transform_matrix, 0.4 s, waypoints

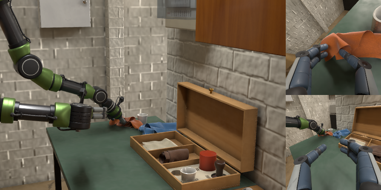R 416 -38 210, 69 69 -21, 71 -70 0, 34, tips 0 -26 145, 12 25 147, -12 25 146. L 625 398 34, 37 72 -59, 60 -67 -44, 28, tips 0 23 145, 12 -22 147, -12 -22 147. Base. Camera 101 -1365 586, 34 91 -23, 94 -35 0
right matrix: 0.147 0.710 0.689 0.416 0.147 -0.705 0.694 -0.038 0.978 -0.001 -0.208 0.210; gripper: 0.034; thumb: 0.000 -0.026 0.145; index: 0.012 0.025 0.147; middle: -0.012 0.025 0.146
left matrix: 0.708 0.599 0.373 0.625 0.190 -0.671 0.717 0.398 0.680 -0.437 -0.589 0.034; gripper: 0.028; thumb: 0.000 0.023 0.145; index: 0.012 -0.022 0.147; middle: -0.012 -0.022 0.147
base: 0.000 0.000 0.000

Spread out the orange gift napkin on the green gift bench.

right matrix: 0.147 0.710 0.689 0.417 0.147 -0.705 0.694 -0.038 0.978 -0.001 -0.208 0.210
left matrix: 0.708 0.600 0.373 0.628 0.190 -0.671 0.717 0.403 0.680 -0.437 -0.589 0.034; gripper: 0.027
